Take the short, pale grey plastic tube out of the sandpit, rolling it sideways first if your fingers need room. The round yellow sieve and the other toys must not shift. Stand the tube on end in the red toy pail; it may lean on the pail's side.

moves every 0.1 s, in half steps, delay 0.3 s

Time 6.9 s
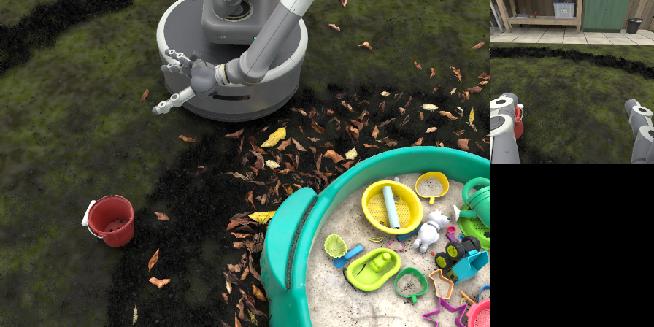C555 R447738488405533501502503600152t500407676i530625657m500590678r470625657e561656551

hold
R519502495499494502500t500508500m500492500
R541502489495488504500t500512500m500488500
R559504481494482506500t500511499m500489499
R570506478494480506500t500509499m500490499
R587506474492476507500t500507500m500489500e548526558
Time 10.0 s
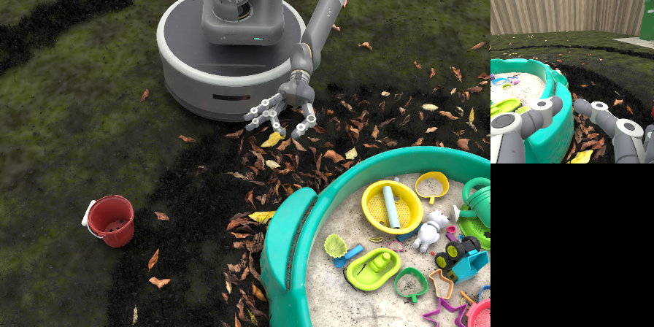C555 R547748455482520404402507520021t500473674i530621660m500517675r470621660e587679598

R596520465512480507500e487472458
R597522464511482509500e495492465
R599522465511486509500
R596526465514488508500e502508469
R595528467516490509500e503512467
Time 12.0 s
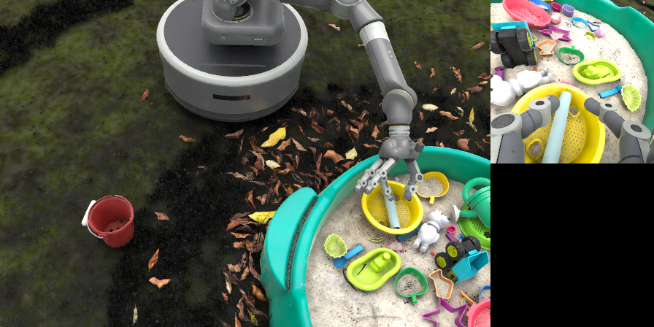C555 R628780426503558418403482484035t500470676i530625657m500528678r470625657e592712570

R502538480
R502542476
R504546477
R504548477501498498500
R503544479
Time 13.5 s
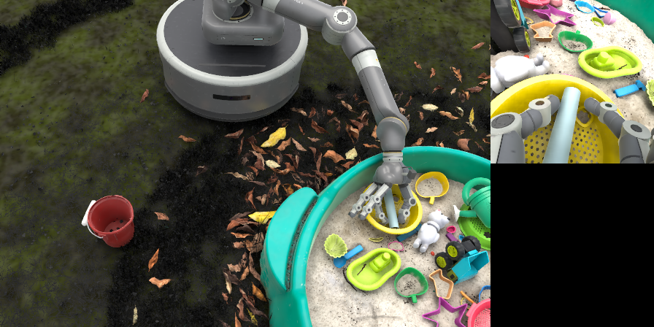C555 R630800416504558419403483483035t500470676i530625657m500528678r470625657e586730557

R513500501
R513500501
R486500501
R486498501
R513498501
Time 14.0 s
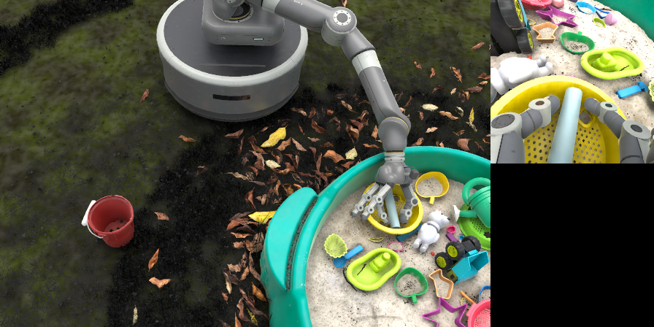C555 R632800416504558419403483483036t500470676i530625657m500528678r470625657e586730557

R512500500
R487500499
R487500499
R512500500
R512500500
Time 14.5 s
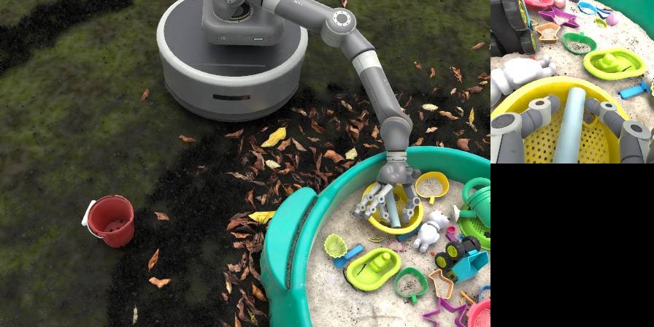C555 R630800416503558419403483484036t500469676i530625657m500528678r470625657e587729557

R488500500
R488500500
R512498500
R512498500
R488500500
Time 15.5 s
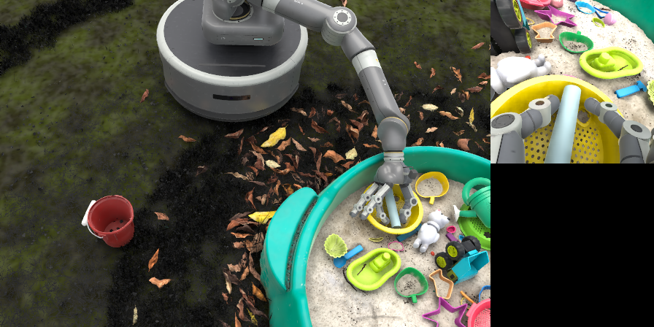C555 R630800416504558419403483483036t500469676i530625657m500528678r470625657e587730557

R512498500
R512500500
R488500500
R488498500
R512498500
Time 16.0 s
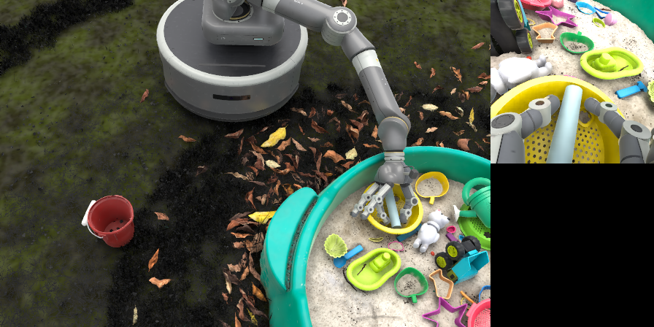C555 R631800416504558419403483483036t500469676i530625657m500528678r470625657e586730557

R512500500
R488500500
R488498500
R512498500
R512500500
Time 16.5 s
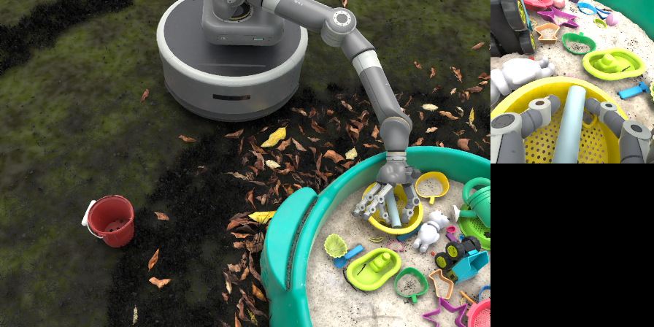C555 R630799416503558419403483484036t500469676i530625657m500528678r470625657e587729557

R488500500
R488498500
R510498499
R509500501
R488500500
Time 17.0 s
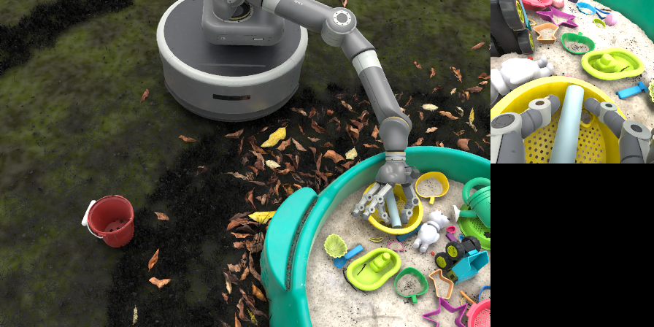C555 R629799416503558419403483484036t500469676i530625657m500528678r470625657e587729558

R491498499
R512498500
R511500502
R488500500e501488505
R489500498e501488503
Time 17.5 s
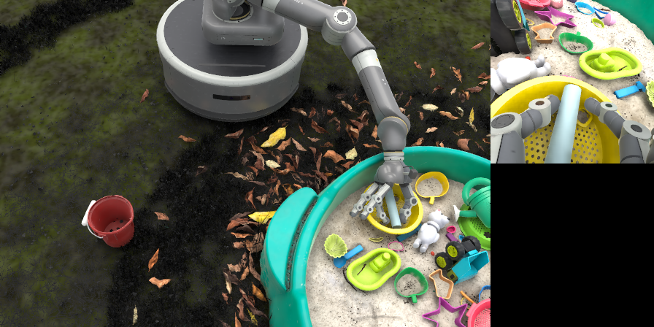C555 R630799416504558419403483483036t500469676i530625657m500528678r470625657e587730557

R510498499
R513500501
R499498502
R493498500
R496498500
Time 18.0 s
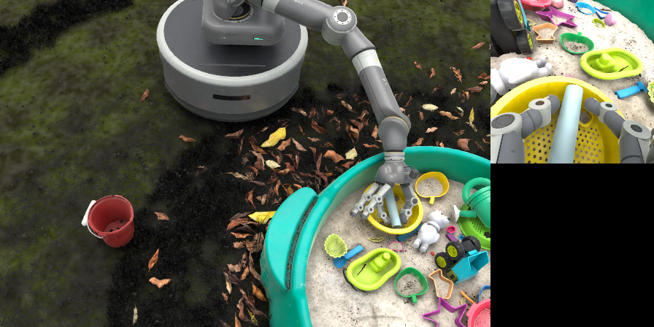C555 R631799416504558419403483483036t500469676i530625657m500528678r470625657e586729557

hold
hold
R498500499
R494500499
R491500499
R504500500
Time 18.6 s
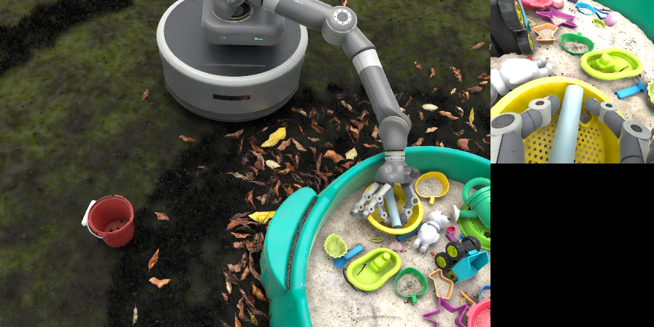C555 R630799416504558419403483483036t500469676i530625657m500528678r470625657e587728557

R518500501
R504500500
R487498499
R497498501
R513500501
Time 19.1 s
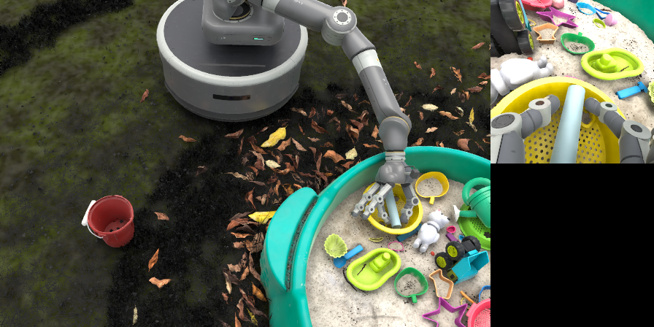C555 R631799416503558419403483483036t500469676i530625657m500528678r470625657e587729557

R507500500
R494500499
R493498500
hold
hold
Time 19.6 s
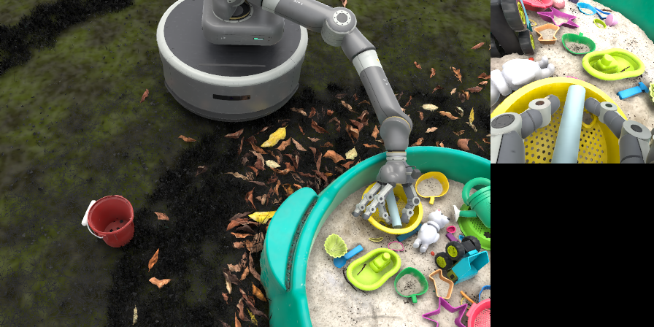C555 R630799416503558419403483484036t500469676i530625657m500528678r470625657e587729557

hold
R500502493500498500500t500506500m500494500
R500502488
R499500490t500506500m500494500
Rt500506500m500494500
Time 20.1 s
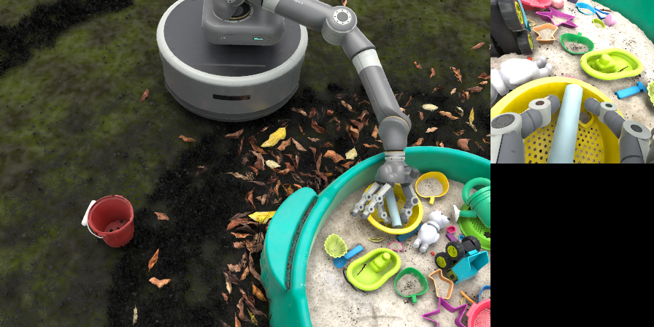C555 R630799416504558419403483483033t500471676i530625657m500527678r470625657e587729557

R500492500t500503499i500499501m500496498r500499501
R499484502i500495504r500495504
R501474503i500494505r500494505
R501468505i500494505r500494505
R499460509
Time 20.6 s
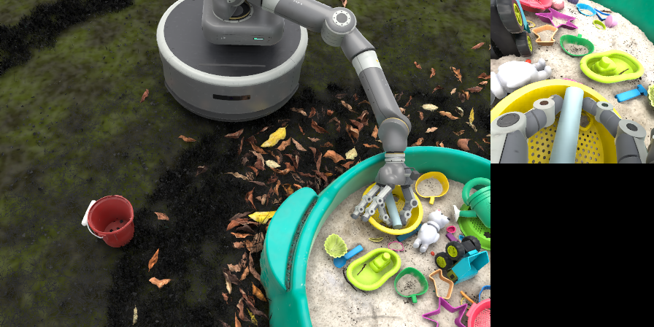C555 R630798414504558419403483483025t500475676i530623658m500523678r470623658e586728556

R498450511t500502499i500497503r500497503
R497442517504500498500
R499438522507500495500
R498432527508502493500
R497432529508502493500i500501499r500501499
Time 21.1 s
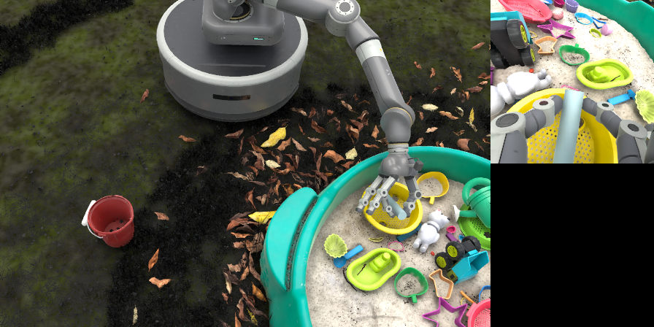C555 R630786417505559419403484482025t500475676i530617663m500523678r470617663e589717560

R499430530510502494500
R496430528510502494500
R497428526510500494500i500499501m500497500r500499501
R497428521511500493500
R498432515508502493500
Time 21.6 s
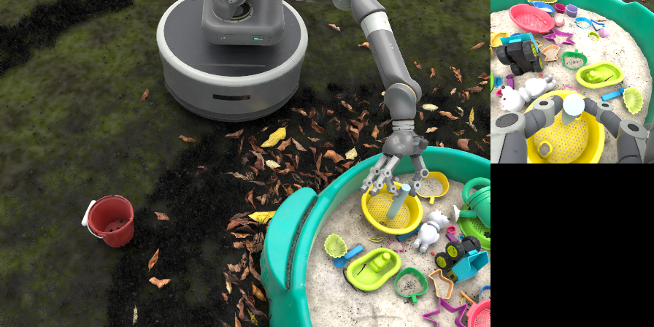C555 R629767425508565424402492482024t500475676i530617663m500523678r470617663e588696566

R499438509507502495500i500502499r500501499
R500448504507500495500r500503498e481456493
R497454501505500496500e482462492
R499474502
R502492501503500499500
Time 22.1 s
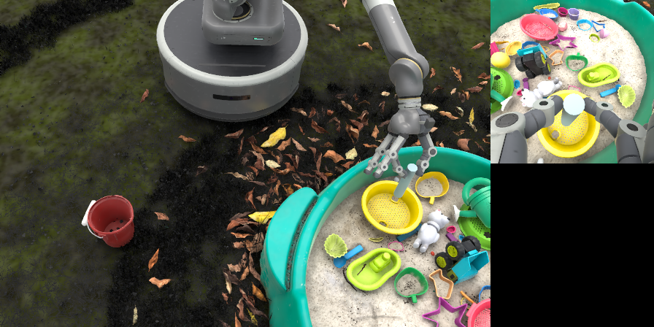C555 R629750429512570429402499482024t500475676i530618663m500523678r470618663e584680567

hold
hold
R478496499500502500500m500496499
R453490498500504500500
R432486498500506500500t500503500r500501499
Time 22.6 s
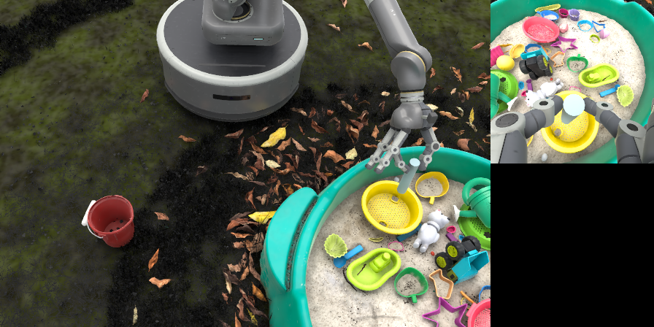C555 R629746429513571431402500482024t500475676i530617663m500523678r470617663e582678566

R420486495500506500500i500501499
R405484493502508501500t500503499
R397484494502510501500
R395486495502510501500
R393488494502510501500
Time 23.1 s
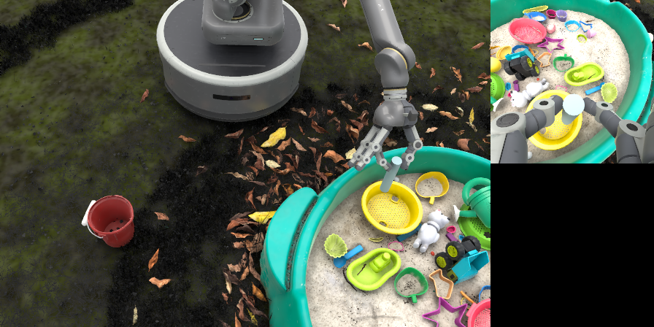C555 R609743428509571430401500488024t500475676i530616664m500522678r470615665e578668568

R394488492502510501500
R396490493502510501500
R393492494502510501500
R395494495502508501500
R395496495503510499500
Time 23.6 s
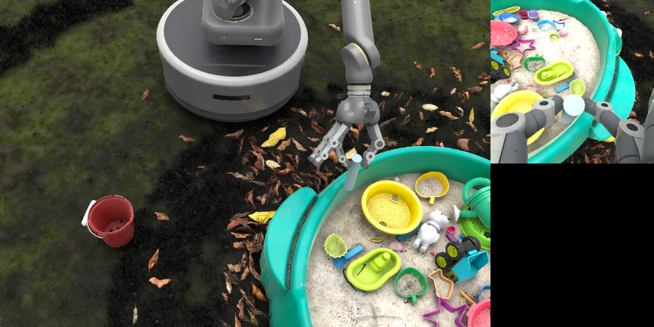C555 R580740426502572431400500497023t500476676i530615665m500522678r470615665e569656567

R393498494503510499500
R393498494502510501500
R395500495502510501500
R395502495502510501500
R393502494500510500500
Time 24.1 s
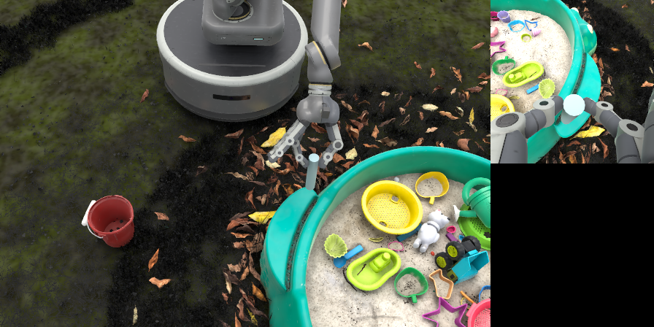C555 R551739425497573432400500505023t500476676i530615665m500522678r470615665e557646562

R396504493500508500500
R393504494502508501500
R393504494502510501500
R395508495503510499500
R395508495501510498500
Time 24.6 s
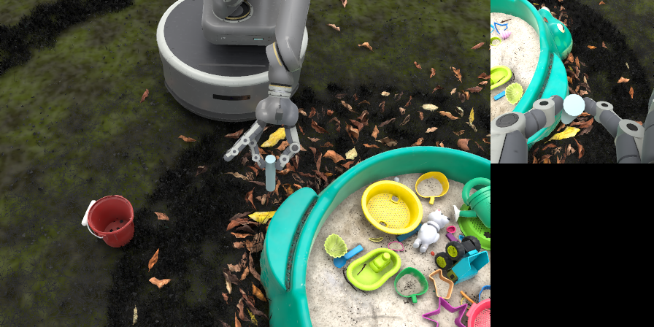C555 R521740423491573433401500513023t500476676i530615665m500522678r470615665e542640554

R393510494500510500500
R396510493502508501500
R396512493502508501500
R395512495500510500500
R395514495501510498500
